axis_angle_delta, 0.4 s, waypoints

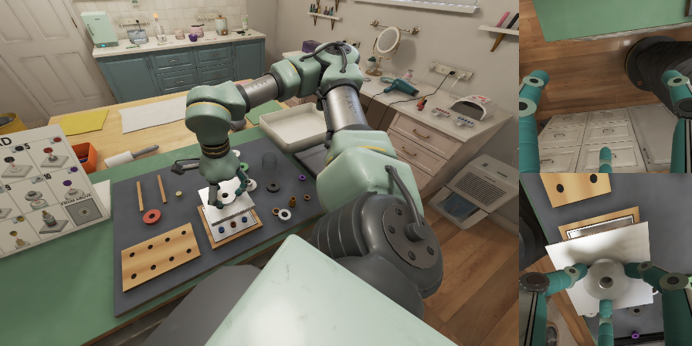R 357 -262 137, 0 0 -100, 41 -91 0, 52, tips 0 -33 146, 30 17 146, -29 17 146. L 367 355 261, 0 0 -100, 0 -100 0, 142, tips 0 82 147, 71 -41 147, -71 -41 147. Base. Head -51 45. Camera 76 -63 552, 44 -55 -71, -77 -63 0

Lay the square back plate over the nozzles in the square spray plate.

right position: 0.0 0.1 -2.6; rotation: -0.13 -0.98 0.18 0.1; gripper: 3.7; thumb: 0.0 1.4 -0.4; index: -1.6 -1.0 -0.6; middle: 1.6 -1.0 -0.6
left position: 0.0 0.0 0.0
base: 0.0 0.0 0.0
